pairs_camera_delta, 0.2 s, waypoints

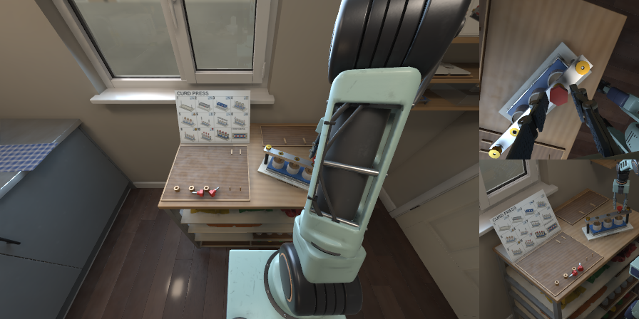R 331 -7 675, 0 66 76, 53 64 -55, 43. Base. Camera 1562, 0 -65 -76

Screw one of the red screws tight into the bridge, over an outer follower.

position x=+0 y=+0 z=+0 rotation rx=+0.2 ry=-18.2 rz=-20.6 | base forward=+0 left=+0 turn_left=+0.0
